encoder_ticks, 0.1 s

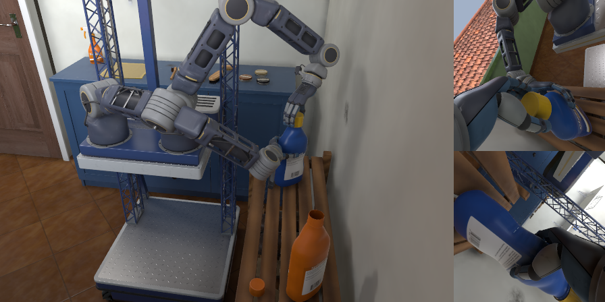R joints -51 75 43 67 42 63 157, 195 515 134, -58 77 -26, -80 -60 0, 56, tips 13 6 105, 18 74 105, 3 76 105, -10 76 102. L joints 95 25 -8 101 26 85 -149, 190 520 254, 0 0 -100, -80 60 0, 67, tips 13 1 104, 17 -79 105, 3 -79 105, -10 -79 102. Torso joints 486. Camera 1254 464 768, -84 -13 -52, -16 99 0
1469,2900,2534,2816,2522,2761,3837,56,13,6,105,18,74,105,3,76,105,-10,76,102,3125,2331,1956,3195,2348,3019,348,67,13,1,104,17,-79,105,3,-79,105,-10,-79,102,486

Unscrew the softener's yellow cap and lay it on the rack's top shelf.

1468,2900,2534,2815,2522,2762,3837,41,15,52,90,17,47,101,4,60,104,-10,67,102,3119,2345,1970,3172,2306,3048,300,67,13,1,104,17,-79,105,3,-79,105,-10,-80,102,486
